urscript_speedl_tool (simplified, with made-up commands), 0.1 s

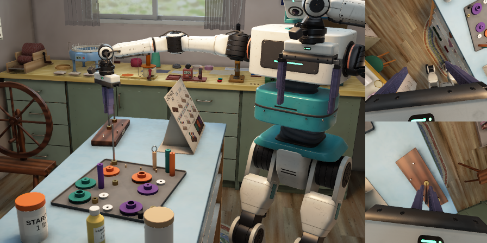R -318 555 1777, 0 100 0, -70 0 72, 16. L 330 318 1093, 0 100 0, -81 0 59, 128. Base. Camera 1419, 0 32 95, 100 -1 0

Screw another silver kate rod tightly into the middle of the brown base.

right: speedl(in_tool([0.003, 0.003, 0.003, -0.02, -0.03, -2.08]), a=5)
right: rq_move(224)
left: speedl(in_tool([0.000, 0.000, 0.000, 0.00, 0.00, 0.00]), a=5)
left: rq_move(0)
set_base([0.000, 0.000, 0.00])
